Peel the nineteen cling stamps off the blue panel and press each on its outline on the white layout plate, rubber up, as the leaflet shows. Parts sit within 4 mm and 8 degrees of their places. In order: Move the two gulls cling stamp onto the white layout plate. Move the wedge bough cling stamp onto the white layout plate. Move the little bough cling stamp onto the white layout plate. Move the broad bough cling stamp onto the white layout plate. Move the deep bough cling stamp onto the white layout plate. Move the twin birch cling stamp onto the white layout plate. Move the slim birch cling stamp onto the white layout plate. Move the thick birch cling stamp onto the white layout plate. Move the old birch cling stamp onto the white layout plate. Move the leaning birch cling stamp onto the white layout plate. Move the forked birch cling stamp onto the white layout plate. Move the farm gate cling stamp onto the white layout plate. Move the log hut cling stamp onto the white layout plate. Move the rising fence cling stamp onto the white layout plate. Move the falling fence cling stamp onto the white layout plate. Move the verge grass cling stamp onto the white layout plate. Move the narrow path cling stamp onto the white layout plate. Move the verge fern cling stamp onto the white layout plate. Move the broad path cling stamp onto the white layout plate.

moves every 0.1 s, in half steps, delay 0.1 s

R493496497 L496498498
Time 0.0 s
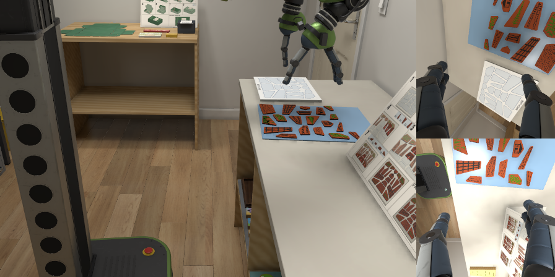C526 R575584515500600500599500510126t500425646i512574647m488574647e515499491 L586583591548588505413548491126t500575645i512426647m488426647e488523581

B500502498
B500507493
B501515485
B501523477
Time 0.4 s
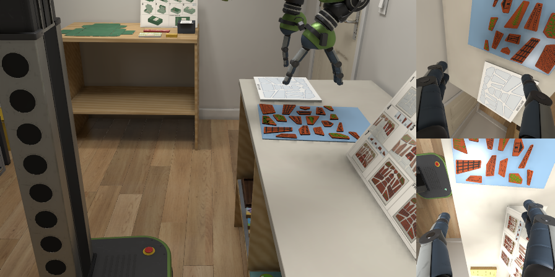C526 R575584514500600500600500509126t500425646i512574647m488574647e515498491 L587583590548588504412548492126t500575645i512426647m488426647e489523581

B502530469
B502537463
B503543456
B503549450
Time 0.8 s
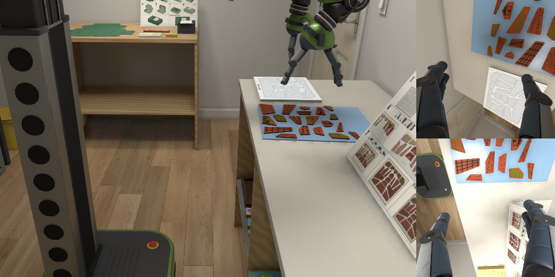C526 R574584512500600500600500500126t500425646i512574647m488574647e512498494 L593583587548588500412548501126t500575645i512426647m488426647e493523587

B504554445
B505558441
B505561438
B505564435
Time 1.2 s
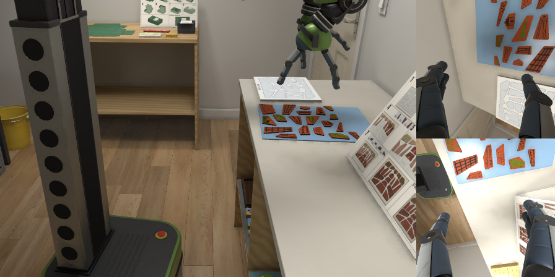C526 R570584509500600500599500483126t500425646i512574647m488574647e507498501 L602583579547588492413548515126t500575645i512426647m488426647e503523595

B506566433
B506567431
B506567431
B506567432
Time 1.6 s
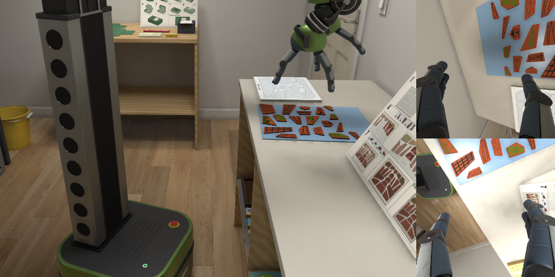C526 R566584506500600500593500464126t500425646i512574647m488574647e503498510 L611583569544588483418548532126t500575645i512426647m488426647e517523603

B506565434
B505562436
B505558440
B504555444
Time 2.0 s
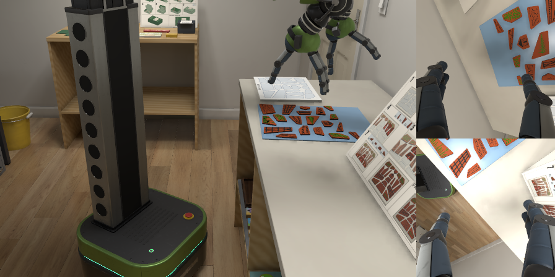C526 R562584503500600500584500447126t500425646i512574647m488574647e500498520 L618583557540588474426548547126t500575645i512426647m488426647e533523608

B504550449
B503544454
B503538461
B501532468
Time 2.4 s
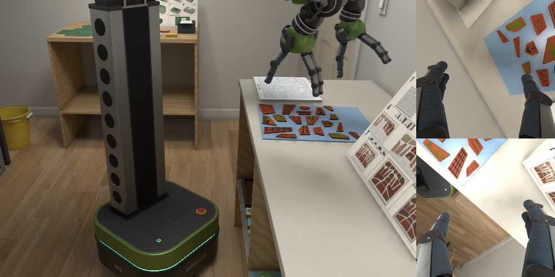C526 R558584502500600500576500435126t500425646i512574647m488574647e499498528 L621583546536588469433548557126t500575645i512426647m488426647e545523610

B501525475
L496496500 B501517482
B501509490
hold
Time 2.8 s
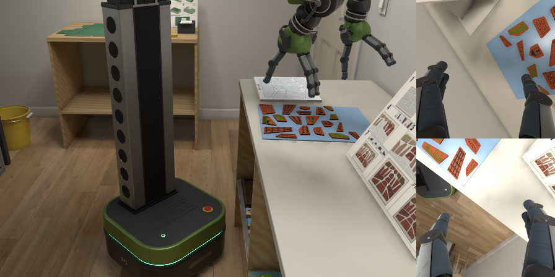C526 R556584502500600500571500430126t500425646i512574647m488574647e499498532 L622583542534588466438548562126t500575645i512426647m488426647e552523610

hold
hold
hold
hold
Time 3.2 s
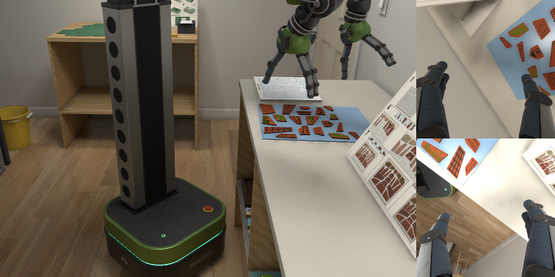C526 R556584501500600500571500430126t500425646i512574647m488574647e499498532 L622583541534588466438548562126t500575645i512426647m488426647e552523610

hold
R496504497497502495500 L494496506497488504500
R496516488493504490500 L488494507493472508500
R490532481491506487500 L478492510486448517500
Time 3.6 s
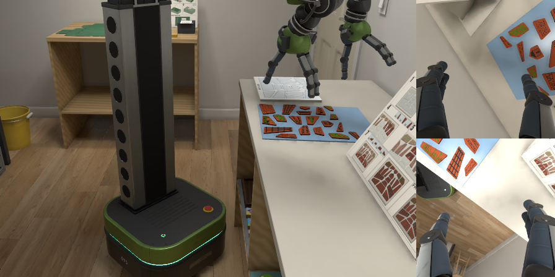C526 R557585501501600499571499429126t500425646i512574647m488574647e499498532 L622583542534588467435548559126t500575645i512426647m488426647e552523610

R481542474489506483500 L469490514480426522500
R468558470486510478500 L462486518474402528500
R455572467480512472500 L458484523469384530500
R436584471477516469500 L453484527464374531500
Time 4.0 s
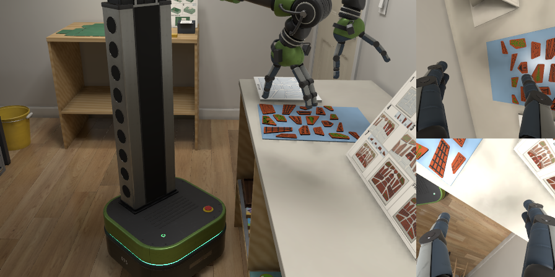C526 R553595495513599491566484426126t500425646i512574647m488574647e488515536 L616581544537589474409541508126t500575645i512426647m488426647e548529617

R418590478475516466500 L452484528462370530500
R395594495474518469500 L449484528460368526500
R378596514475518470500 L450484525460370524500
R369594534479518477500 L453486523462380518500
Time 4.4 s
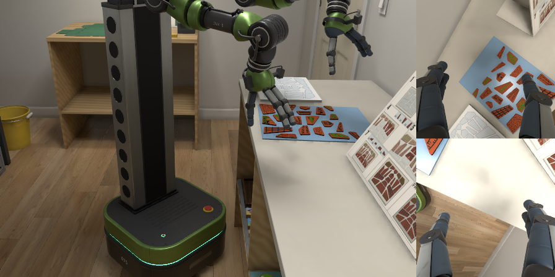C526 R540609492528593476555465424126t500425646i512574647m488574647e471531543 L610579548540590482422523441126t500575645i512426647m488426647e540537625

R366590550484516483500 L461488521465396515500
R369588561490514490500 L472490515473420508500
R374586570493512492500 L481494510480444506500
R378586577496510497500 L489496506490468503500
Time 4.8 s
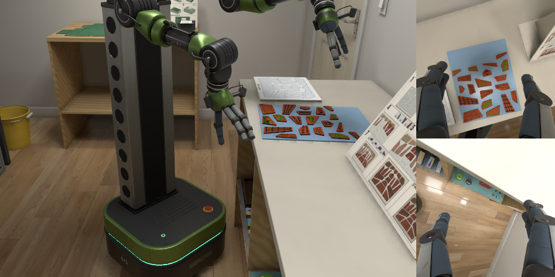C526 R518624500534588465543453423126t500425646i512574647m488574647e447544560 L603577552541591489468503405126t500575645i512426647m488426647e528543634

R381584582498508501500
R384584588502508504500
R386582591504506507500
R386580596507506508500
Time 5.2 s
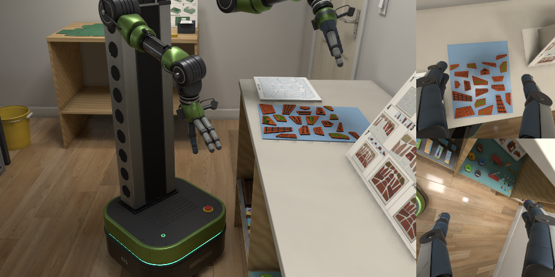C526 R497639514532587463539453421126t500425646i512574647m488574647e431548574 L603577552541591490477500403126t500575645i512426647m488426647e525544636

R388578599507506510500
R389576601508504511500
R391574602509504513500
R390572604511502512500
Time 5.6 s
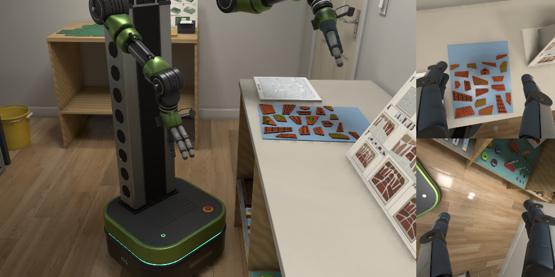C526 R478653530526591466540458418126t500425646i512574647m488574647e421547585 L603577552541591490477500403126t500575645i512426647m488426647e525544636

R390568604511502512500
R388564608512502514500
R388560608513502516500
R387554611513502516500
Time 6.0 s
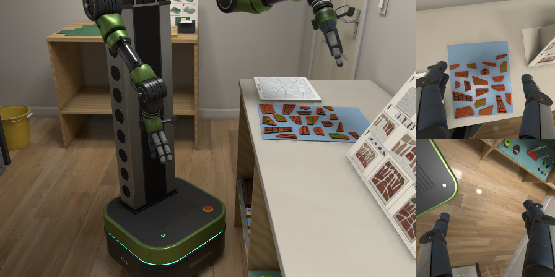C526 R459665549518594472541467415126t500425646i512574647m488574647e414545592 L603577552541591490477500403126t500575645i512426647m488426647e525544636

R389550610513502516500
R391542606513502516500
R397536599512500514500
R413526583511500512500
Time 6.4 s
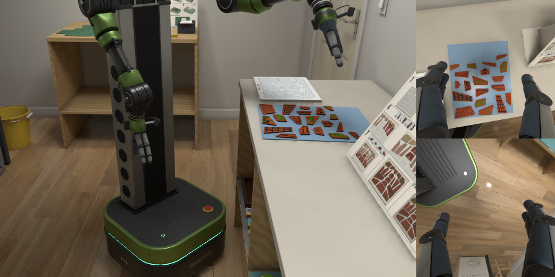C526 R440673567509597479543478413126t500425646i512574647m488574647e409543596 L603577552541591490477500403126t500575645i512426647m488426647e525544636

R429520570509500509500
R448514551507500508500
R458510541506500506500
R475506525
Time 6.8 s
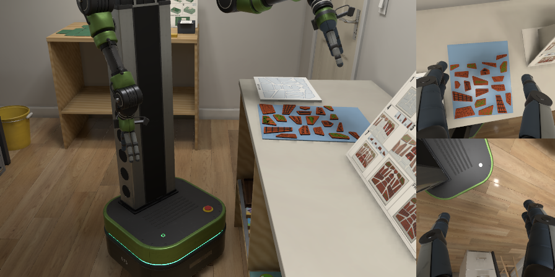C526 R428677579503599484544485412126t500425646i512574647m488574647e407542599 L603577552541591490477500403126t500575645i512426647m488426647e525544636

hold
hold
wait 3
L496498502
L495498503
